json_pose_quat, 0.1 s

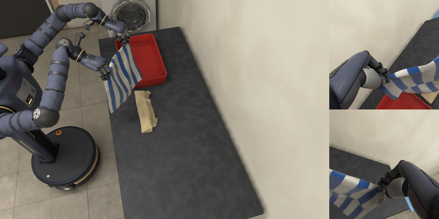R 576 -15 1261, 31 -10 -95, 90 -29 32, 0, tips 15 40 125, 22 50 126, 3 48 125, -12 47 122, -27 49 110. L 645 205 1260, 31 -9 -95, -90 29 -32, 0, tips 15 -38 125, 21 -50 125, 4 -52 125, -12 -47 122, -27 -49 110. Base. Camera 814 -747 2082, 3 54 -84, 100 -4 1
{"right": {"position": [0.576, -0.015, 1.261], "rotation": [0.131, 0.796, 0.583, 0.097], "gripper": 0.000, "thumb": [0.015, 0.040, 0.125], "index": [0.022, 0.050, 0.126], "middle": [0.003, 0.048, 0.125], "ring": [-0.012, 0.047, 0.122], "little": [-0.027, 0.049, 0.110]}, "left": {"position": [0.645, 0.205, 1.260], "rotation": [0.097, -0.582, 0.796, -0.130], "gripper": 0.000, "thumb": [0.015, -0.038, 0.125], "index": [0.021, -0.050, 0.125], "middle": [0.004, -0.052, 0.125], "ring": [-0.012, -0.047, 0.122], "little": [-0.027, -0.049, 0.110]}, "base": [0.000, 0.000, 0.000]}

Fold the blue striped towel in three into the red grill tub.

{"right": {"position": [0.578, -0.014, 1.259], "rotation": [0.131, 0.796, 0.583, 0.096], "thumb": [0.019, 0.077, 0.106], "index": [0.018, 0.029, 0.115], "middle": [0.004, 0.039, 0.120], "little": [-0.027, 0.050, 0.110]}, "left": {"position": [0.646, 0.206, 1.260], "rotation": [0.096, -0.582, 0.797, -0.130], "thumb": [0.020, -0.076, 0.105], "index": [0.019, -0.030, 0.115], "middle": [0.005, -0.041, 0.120], "ring": [-0.012, -0.048, 0.122], "little": [-0.027, -0.049, 0.109]}, "base": [0.044, 0.002, 0.107]}
